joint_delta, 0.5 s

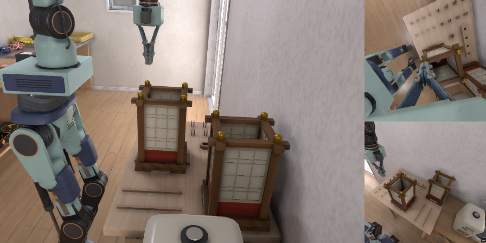R joints -57 -1 -47 131 -1 49 -73, 344 51 368, 0 0 -100, 99 -11 0, 0. Torso joints 435. Base. Camera 473 -1001 601, 0 91 -41, 100 2 4

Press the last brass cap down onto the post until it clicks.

R463549561406540561574546 B500500500
